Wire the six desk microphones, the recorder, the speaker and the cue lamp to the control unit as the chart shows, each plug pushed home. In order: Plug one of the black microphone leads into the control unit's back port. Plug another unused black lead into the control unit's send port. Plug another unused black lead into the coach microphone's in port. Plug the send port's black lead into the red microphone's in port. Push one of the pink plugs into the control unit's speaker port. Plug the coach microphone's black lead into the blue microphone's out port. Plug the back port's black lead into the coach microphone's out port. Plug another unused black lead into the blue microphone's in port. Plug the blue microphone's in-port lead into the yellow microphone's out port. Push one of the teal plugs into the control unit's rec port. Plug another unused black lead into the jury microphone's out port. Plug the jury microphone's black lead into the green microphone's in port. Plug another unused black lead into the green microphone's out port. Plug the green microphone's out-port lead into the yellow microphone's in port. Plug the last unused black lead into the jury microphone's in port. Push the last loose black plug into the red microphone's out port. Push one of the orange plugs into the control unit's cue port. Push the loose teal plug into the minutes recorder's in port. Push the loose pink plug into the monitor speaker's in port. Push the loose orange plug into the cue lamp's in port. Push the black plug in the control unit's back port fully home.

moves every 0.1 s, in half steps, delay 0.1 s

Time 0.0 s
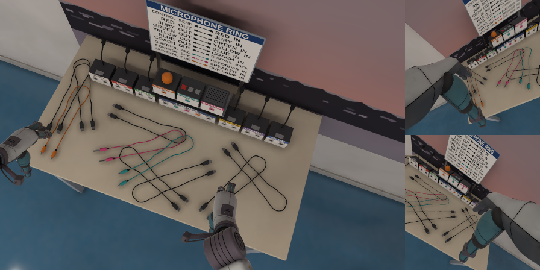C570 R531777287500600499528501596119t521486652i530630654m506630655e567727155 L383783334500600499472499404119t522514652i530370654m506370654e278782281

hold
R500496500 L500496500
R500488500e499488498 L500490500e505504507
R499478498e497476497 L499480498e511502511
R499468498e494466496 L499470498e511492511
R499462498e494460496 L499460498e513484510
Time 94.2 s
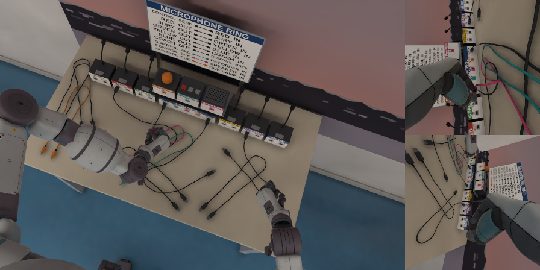C570 R589815309554571546435500576011t521536653i523581655m508554593e583784154 L475851380482558580405509471000t519456653i525429655m509444579e369752355

L549502523499542498500e464512490
L549500523501542497500e482492498
L551504522499542498500e494486502
L551506522499542498500e499490503
L548506525499538498500
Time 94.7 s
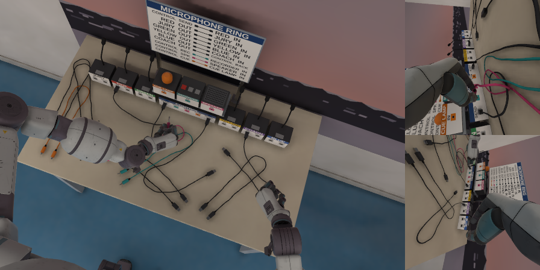C570 R589815309554571546435500576011t521536653i523581655m508554593e583784154 L489851385512557581401510507000t519456653i525429655m509444579e366751355

L541512525498532501500
L534518528498526501500
L529520528497520499500
L518522521497512499500
L510514516500508500500
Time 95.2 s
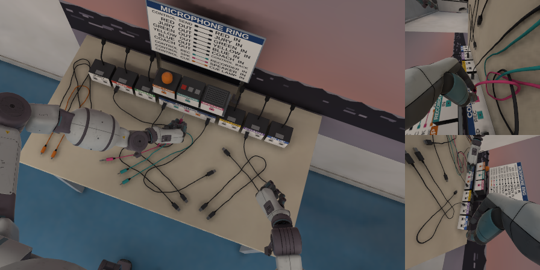C570 R589815309554571546436500576011t521536653i523581655m508554593e583784154 L500855391531558576405510531000t519456653i525429655m509444579e368756354

L503506508500504500500t504484495i502515495
Lt504489497i501510497
Lt504491497i501508497
hold
hold
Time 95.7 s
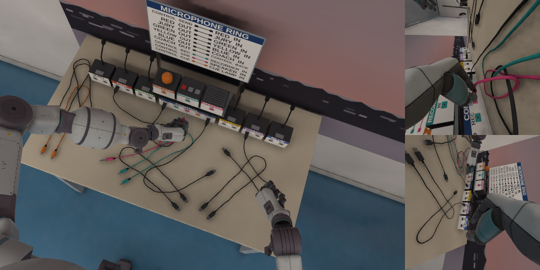C570 R589815309554571546435500576011t521536653i523581655m508554593e583784154 L501857392533558575406510533000t520456653i524428655m509444579e368757354

Lt502490498
hold
hold
hold
hold
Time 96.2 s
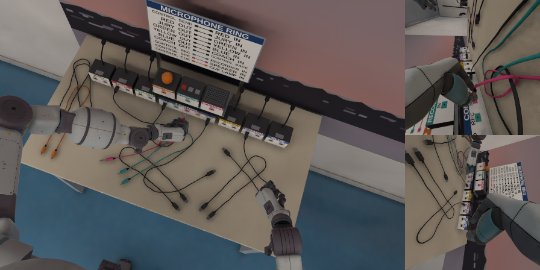C570 R589815309554571546435500576011t521536653i523581655m508554593e583784154 L501857392533558575406510533000t520456654i524428655m509444579e368757354

L503504503502498499500
L506508504504494499500t502488496i502512497
L505510502504494499500t502487496
L503506503504494499500i502513496
hold
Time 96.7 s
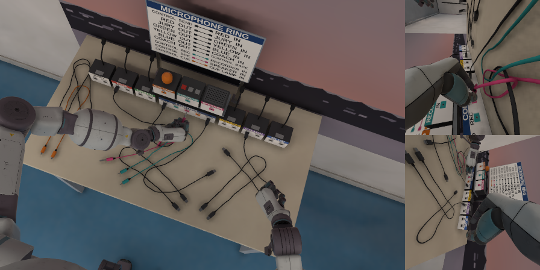C570 R589815309554571546436500576011t521536653i523581655m508554593e583784154 L501858393530556578405510530000t520456653i524428656m509444579e370759354

hold
L500502500
hold
hold
hold
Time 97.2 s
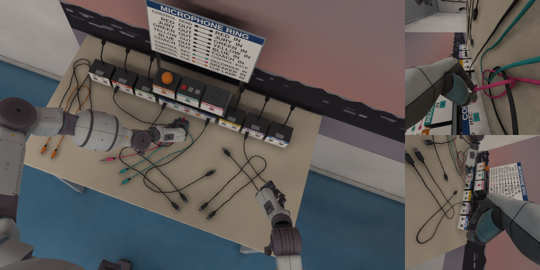C570 R589815309554571546435500576011t521536653i523581655m508554593e583784154 L501858393530555578405510529000t520456653i524428656m509444579e370759354

hold
hold
hold
hold
hold
hold
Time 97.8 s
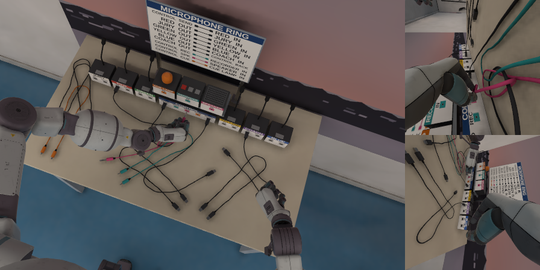C570 R589815309554571546435500576011t521536653i523581655m508554593e583784154 L502858393530555578405510529000t520456653i524428656m509444579e370759354

hold
hold
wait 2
L501500502500498500500e505494502
L500498506e507494502
L504498511e507498502
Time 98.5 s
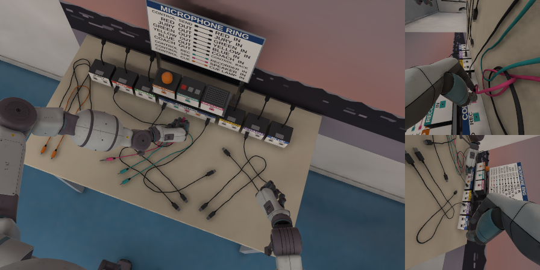C570 R589815309554571546435500576011t521536653i523581655m508554593e583784154 L502858393529555578405510529000t520456653i524428656m509444579e371759354

L505500513e504502500
L504502511e504502500
L502498510e504500500
L502498506
hold
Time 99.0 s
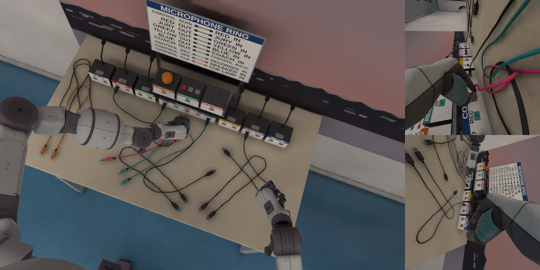C570 R589815309554571546435500576011t521536653i523581655m508554593e583784154 L502858396529555578405510528000t520456653i524428655m509444579e372759354

hold
hold
hold
Lt501487496
hold
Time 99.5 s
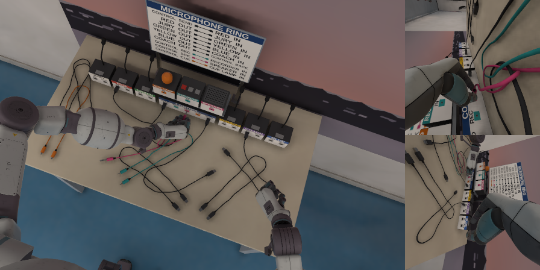C570 R589815309554571546435500576011t521536653i523581655m508554593e583784154 L503858396529555578405510528000t520456653i524428655m509444579e372759354

hold
hold
hold
hold
hold
hold
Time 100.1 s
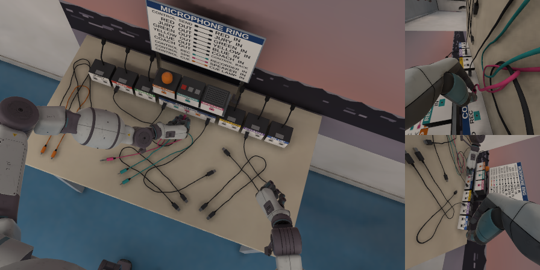C570 R589815309554571546435500576011t521536653i523581655m508554593e583784154 L502858396529555578405510528000t519456653i524428655m509444579e372759354

hold
hold
hold
hold
hold
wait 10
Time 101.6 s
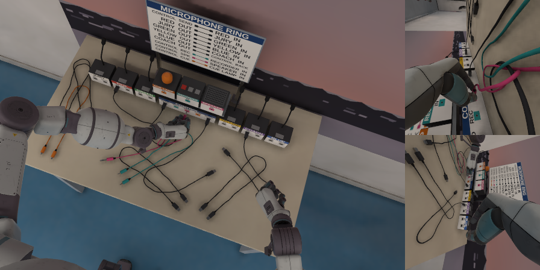C570 R589815309554571546435500576011t521536653i523581655m508554593e583784154 L502858396529555578405510528000t519455653i524428655m509444579e372759354

hold
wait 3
L502500506
L503500509t503484495i502515495
L505500513i503516494
L506500517t503482494i503518494
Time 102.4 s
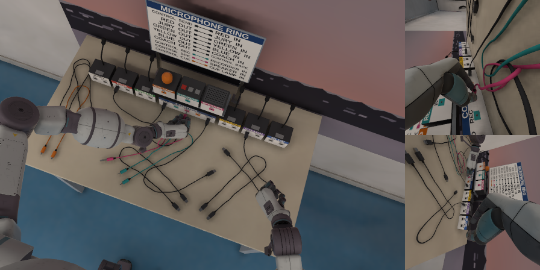C570 R589815309554571546435500576011t521536653i523581655m508554593e583784154 L503858397529555578405510528000t519455653i524429655m509444579e372759354

L508502521t504478492i504521492
L508502523t504475490i504524490
L508500523t504472489i504527488
L510500526t505469487i505530486
L510502528t505467486i504532485e511504500
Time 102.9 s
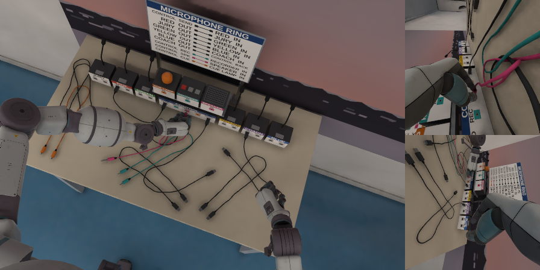C570 R589814309554571546435500576011t521536653i523581655m508554593e583784154 L504858401529555578405510528000t519454652i528429655m509444579e373760354

L509504524t506468486i503534483e511504500
L507502519t508468487e506502500
Li505533484e504504500
hold
hold
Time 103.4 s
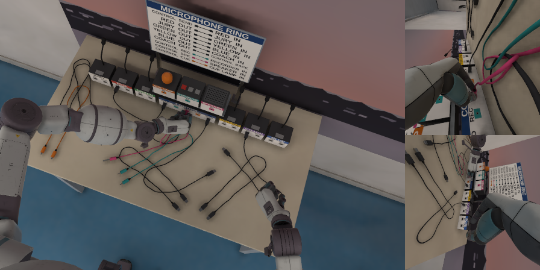C570 R589815308554571546435500576011t521536653i523581655m508554593e583784154 L505858402529555578405510528000t518454652i525429655m509444579e374760354

L503500509t507470488i505531486
L501500504t507474490i504528488
L499500498t506477491i504525489
L498498494t506478492i503524490
Lt506480493i503522491
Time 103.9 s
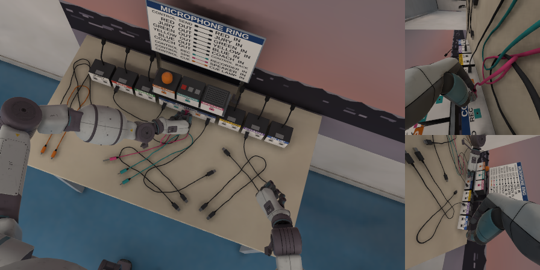C570 R589815309554571546435500576011t521536653i523581655m508554593e583784154 L504858402529555578405510528000t517454652i524429655m509444579e374760354

Lt506481494i504521492
hold
Lt506482494
L500500500i503520492
hold
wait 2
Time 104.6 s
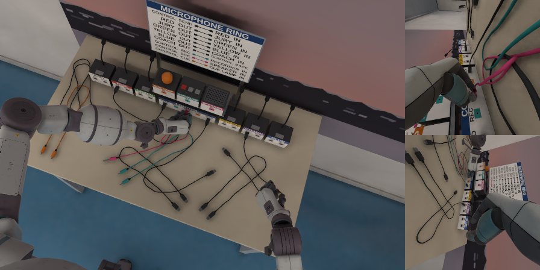C570 R589815309554571546435500576011t521536653i523581655m508554593e583784154 L504858402529555578405510528000t517455653i524429655m509444579e374760354

R496504506500494500500 L499498496t505485495i503517494
R490508512501488502500 Lt502493498i501507498
R485514523503478501500 L499498496t500501500i499500500
R479520529503468503500 L499494496i500499500
R477524536503462503500e550428537 L499486492
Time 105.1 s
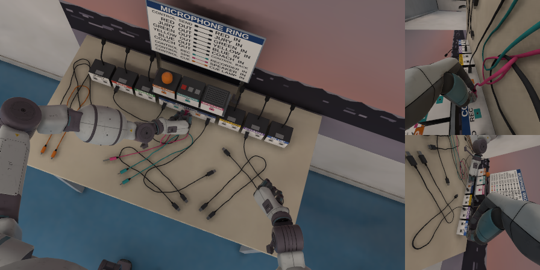C570 R585818313546571554425498566011t521536653i523581655m508554593e589775157 L504858401529555578405510528000t517456653i524427656m509444579e373760354

R476526539503462503500 L494476485t500501500i500499500
R477530541501462504500 L484466474500498500500t501502500i499497500m500500502
R477528541501460504500 L469456467500496500500t503506500i499494499
R475526541502460506500 L447452460499494503500t503508500i499493499m500501508e455442504
R472528540502460506500 L429452458497492503500t503506501m500501505e442436500
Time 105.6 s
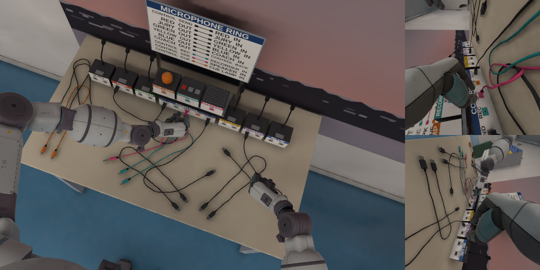C570 R578825324522571567407495537011t521536653i523581655m508554593e593776170 L498849394527555579404510526007t519461653i524422655m509445582e367751355

R473526542502460506500 L416450463495490504500m500501508e432436495
R474528544501460504500 L407454466495488504500m499500507e423444488
R474530546500460504500 L405454467495486504500e408464476
R474528546500460504500 L404454469495486504500
R474528546500460504500 L401460475495488504500m500500501
